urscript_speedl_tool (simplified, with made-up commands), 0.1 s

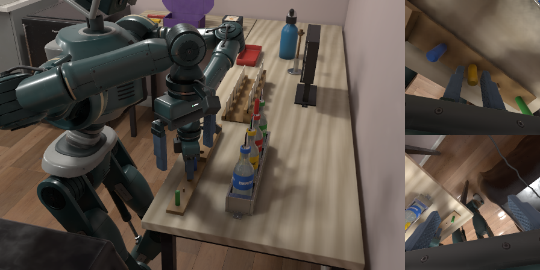R -24 429 692, 0 100 0, -71 0 -71, 110. L -27 729 1060, 0 100 0, 16 0 -99, 28. Base. Camera 773, 1 49 87, 100 -2 0

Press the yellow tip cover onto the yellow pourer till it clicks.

right: speedl(in_tool([0.000, 0.000, 0.000, 0.00, 0.00, 0.00]), a=5)
right: rq_move(0)
left: speedl(in_tool([0.000, 0.000, 0.000, 0.00, 0.00, 0.00]), a=5)
left: rq_move(251)
set_base([0.000, 0.000, 0.00])
